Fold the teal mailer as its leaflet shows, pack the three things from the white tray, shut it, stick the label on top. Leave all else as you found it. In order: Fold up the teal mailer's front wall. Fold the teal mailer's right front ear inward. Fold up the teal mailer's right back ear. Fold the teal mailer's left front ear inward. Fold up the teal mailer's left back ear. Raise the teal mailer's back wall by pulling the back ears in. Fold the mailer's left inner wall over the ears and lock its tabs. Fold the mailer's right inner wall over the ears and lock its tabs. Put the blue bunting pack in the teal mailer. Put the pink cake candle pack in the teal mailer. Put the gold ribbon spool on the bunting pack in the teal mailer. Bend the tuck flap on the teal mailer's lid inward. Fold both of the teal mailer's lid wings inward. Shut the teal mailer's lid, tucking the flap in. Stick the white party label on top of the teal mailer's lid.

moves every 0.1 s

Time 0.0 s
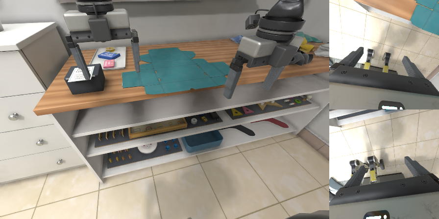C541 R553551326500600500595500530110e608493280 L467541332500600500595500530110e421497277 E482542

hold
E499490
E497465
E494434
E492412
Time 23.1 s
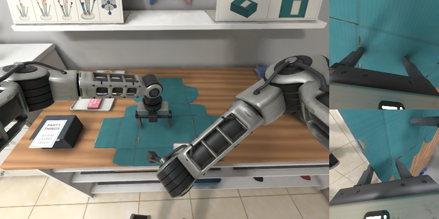C547 R520617304527580554498445583061e560540305 L489624339500600501600500502110e427547310 E504548

R500479516492497505500
R499480519489496506500 L499514499
R500483521486497507500 L499512499
R500484524485497508500
R501486527486497508500
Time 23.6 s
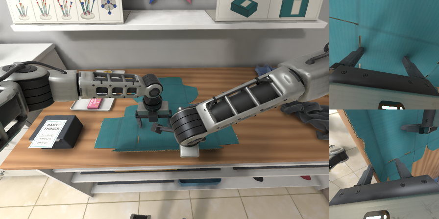C547 R520608313514593533498467594061e577528302 L489624339500600501600500503110e427547309 E504548

R501490529487497508500
R501494531486498507500
R501501533486498507500
R500507534487499507500 L499512498
R501513531492499504500
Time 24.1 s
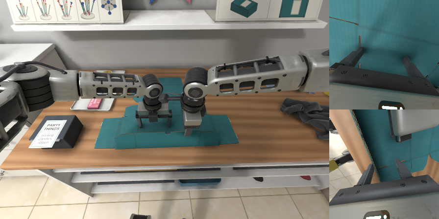C547 R520608328500600509498491600061e584529300 L489624339500600501600500503110e427547309 E504548

R501519527e490509504
R501524521
R501527516
R501526510
R502527508
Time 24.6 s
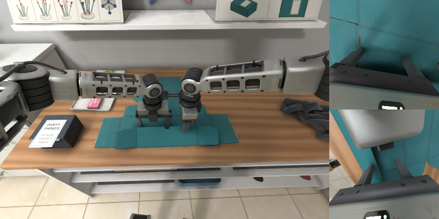C547 R519614337499600507498493600061e579534302 L489623339500600501600500503110e427547310 E504548

R502525506
hold
R502522504
R502521503
hold
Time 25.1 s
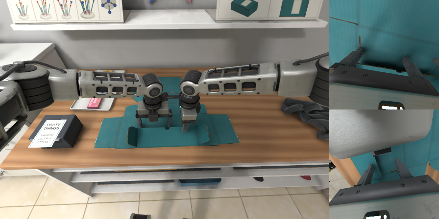C547 R519617338499600507498493600060e578536302 L489623339500600501600500503110e427546310 E504548

hold
R502513500
hold
R502514499
R502512499
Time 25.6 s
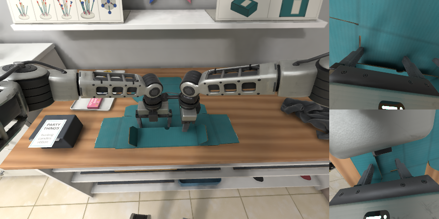C547 R519617338499600508498492600060e578536302 L489623339500600501600500503110e427546310 E504548

R504504496
R507494491
R509485483
R509478477
R512481471e523483491
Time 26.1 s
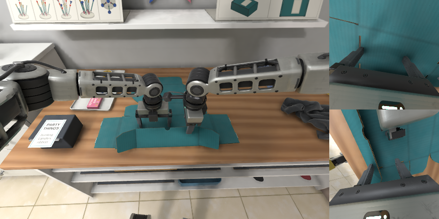C547 R523610330500600509498491600060e584531299 L489623339500600501600500503110e427546309 E504548

R517488466e525485488
R523497464
R527506467
R528511476
R526512486
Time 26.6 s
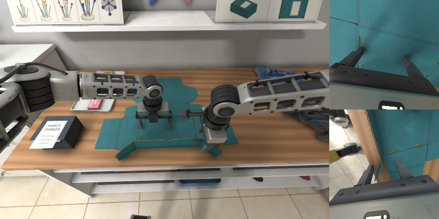C547 R536612313500600509498491600060e599529291 L489625339500600501600500503110e427547309 E504548

R519509492
R510506496
R504503499
hold
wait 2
R500501502
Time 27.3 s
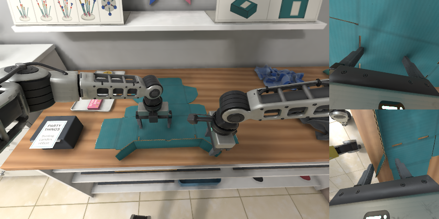C547 R540614311500600509498491600060e603531287 L489625339500600501600500503110e427547309 E504548

R499504502498500500500
R497509503494499500500
R502511510493499500500
R512510522495499500500
R514508532497499500500
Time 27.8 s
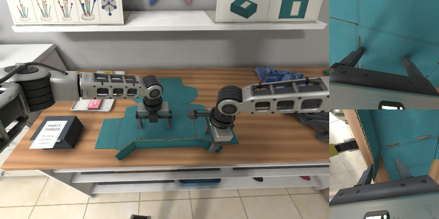C547 R543618318500600500496500600060e601533289 L489625339500600501600500503110e427547309 E504548

R508507538e490501508
R495507538
R483506535
R472507525
R463508517
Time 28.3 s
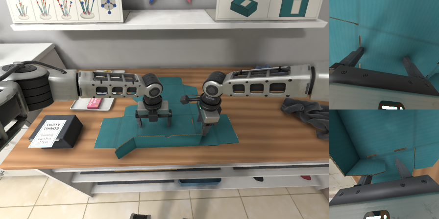C547 R535619334500600499495501600060e591534296 L489623339500600501600500503110e427546309 E504548

R461509503
R464506489e478503509
R472505481e486501505
R482505479e494501502
R491504484e498500501
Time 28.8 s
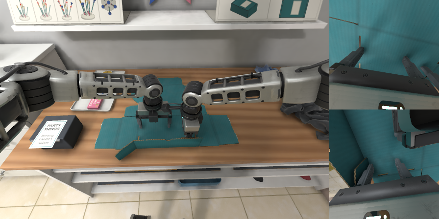C547 R521622327500600500496500600060e580537300 L489624339500600501600500503110e427547309 E504548

R497501493
R501501501
R507500510
R520499519
R534499523
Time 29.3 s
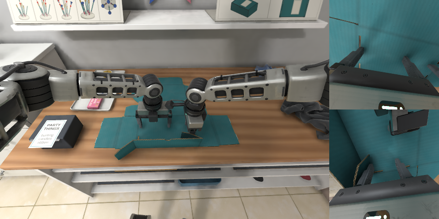C547 R526621332500600500496500600060e582536300 L489623339500600501600500502110e427546309 E504548

R541497517500503500500
R540494507500507501500e528491487
R529494503499511501500
R514497507499515500500
R505500511499518500500
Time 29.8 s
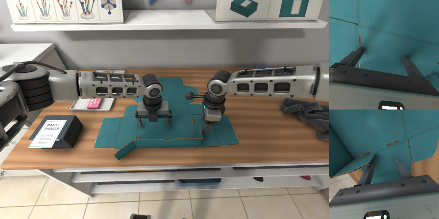C547 R541619336499600500515501599060e592534295 L489623339500600501600500502110e427546309 E504548

R502501512499519501500
R502501513499519501500
R501500513499519501500
R501501512499519500500
R502501512499519500500
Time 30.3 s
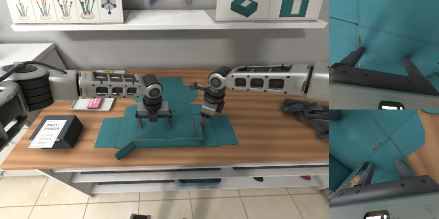C547 R542619342497600498549503587060e590536296 L489623339500600501600500502110e427546309 E504548

R502500513499519501500
R502500513499519501500e493500504
R501501513499519501500
R501501513499518501500
R502501513499518501500
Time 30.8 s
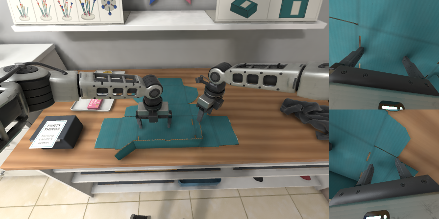C547 R543619349495600498576505564060e587537297 L489624339500600501600500502110e427547309 E504548

R502500513499519501500
R502501513499519501500
R502501513499519501500
R502501512499519501500
R502500512499519500500e493499503
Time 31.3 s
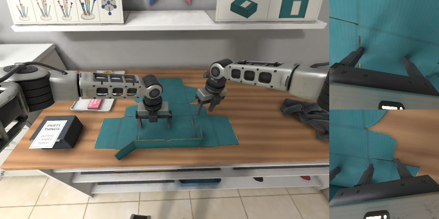C547 R544619355492600498594508533060e584539299 L489624339500600501600500502110e427547309 E504548

R502500513499518500500e492499503
R502500514499518501500e492501503
R502501511499515501500
R501501508500511500500
R500501505500507500500
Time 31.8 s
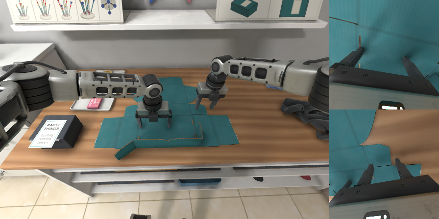C547 R545618360491600500599509506060e580539300 L489623339500600501600500502110e427546309 E504548

R500501503500504500500
R501502502
hold
hold
R500501501
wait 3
R500502502
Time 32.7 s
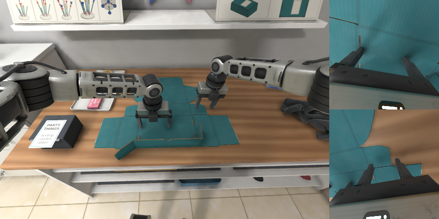C547 R545618361491600500600509504060e580539300 L489623339500600501600500502110e427546309 E504548

hold
hold
hold
R497509500
R495516499500501500500
R495516499
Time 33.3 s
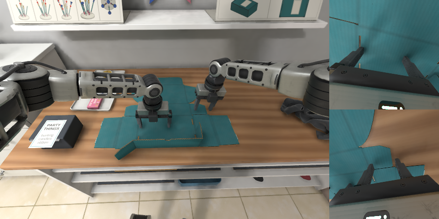C547 R544621360491600500600509504060e579541300 L489623339500600501600500502110e427546309 E504548

R495510501
R493506501
R491503501
R490502500
R490501500499500502500
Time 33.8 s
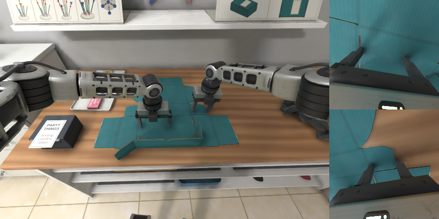C547 R542623361493600500600507503061e576543301 L489623339500600501600500502110e427546309 E504548

R490498500499499506500
R491493500499499510500
R490487500499500514500
R488483500499500515500
R485482500499499514500
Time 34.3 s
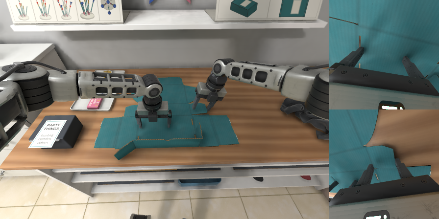C547 R541619361479598500598521502061e582542299 L488623339500600501600500502110e426546309 E504548

R481482499500499511500e507494499
R478484499500499505500
R475487499499499501500
R472492499499499497500
R470497499500499495500
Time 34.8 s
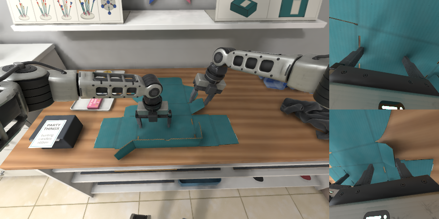C547 R535609361478598500598522502061e581537301 L488623339500600501600500502110e426547310 E504548

R470501499500499495500
R472506499500499495474
R478511499500499496500
R484516499499499497500
R486520500499499498500
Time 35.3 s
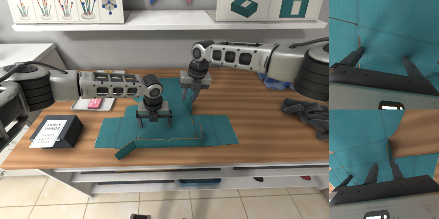C547 R525605360491600500600509503035e570533304 L489623339500600501600500502110e427547310 E504548

R480523499
R480528499
R485532500
R492534500
R499534500e487515499
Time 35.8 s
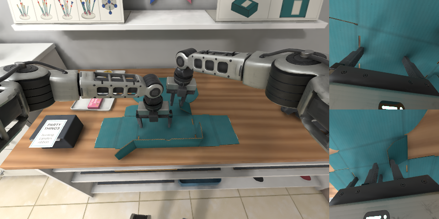C547 R514614360492600500600508503035e560539305 L489623339500600501600500502110e428546310 E504548

R495525501
R493516501
R496510501
hold
hold
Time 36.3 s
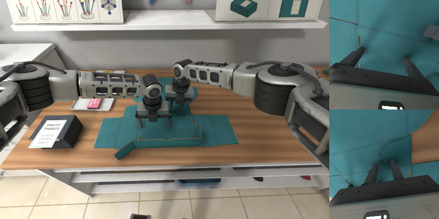C547 R512621359492600500600508503035e556543304 L489623339500600501600500502110e427547310 E504548

R499503501 L499511498499501500486
R503495501 L498504497
R509484502 L496496495499501500460
R523473502 L493481493500500500470e487486499
R535470500 L493466491501499500465e484479499
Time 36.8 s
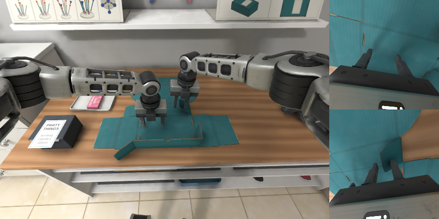C548 R519613359491600500600509503035e562539304 L487618336500600501600500502050e424544309 E504548

R541481493500500499500 L492464486e483479498
R537495483500500497500 L491466480499500500472
R517505469500500494500 L490468473
R493509459500500493518e511491497 L489472468500500500495
R472516462e491496503 L488482460
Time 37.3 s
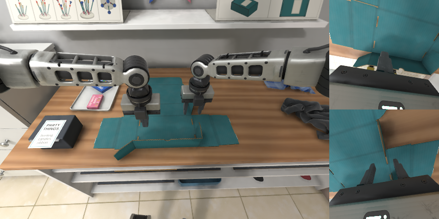C548 R527612345499600501600501503053e579531301 L482600322500600501600500503000e413534306 E504548

R462521472499500498530 L487492454
R468524479 L487500451
R481525484 L487508453
R492523491 L490523466
R497520497500500501500 L493537482499500498500
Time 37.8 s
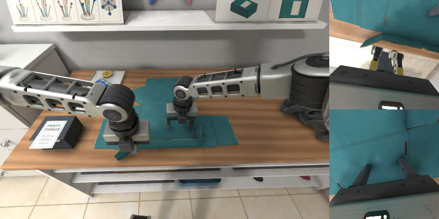C547 R515624337500600500600500503080e570538303 L475607300501600501600499503000e404537301 E504548

R500513500 L493536493499500492500
L493525500500500487500e471510478
L494514502500500488500
L496507502500500492500
L498504501500500495500
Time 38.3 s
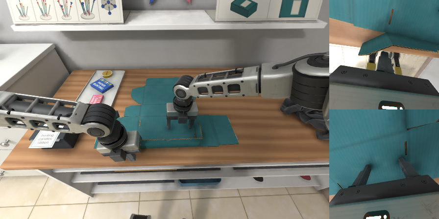C547 R515624337500600500600500503080e571538303 L472616299518598501598482503000e394542293 E504548

hold
L500501501500500499500
hold
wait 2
L500501502
L500501503
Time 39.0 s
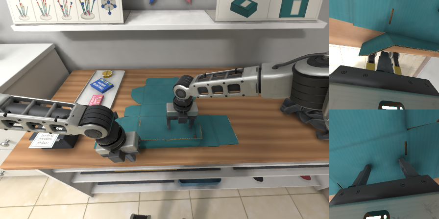C547 R515624337500600500600500503080e571538303 L472616299520598501598480503000e393543291 E504548

R500514500 L500501503
hold
hold
L489501504
L478502508
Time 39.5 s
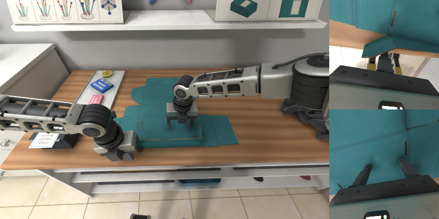C547 R515624337500600500600500503080e570538303 L469616301520598501598480503000e391542290 E504548

L473503517
L474504527
L482505535
L493506538
L508506537
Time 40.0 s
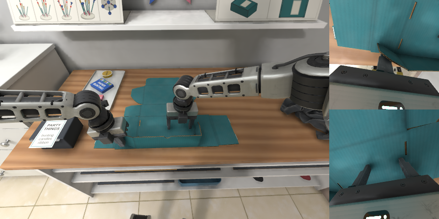C547 R515624337500600500600500503080e571538303 L461618316520598501598480503000e387540286 E504548

L520506533e524502525
L530506524
L536506514500500500500
L537506501
L534506490
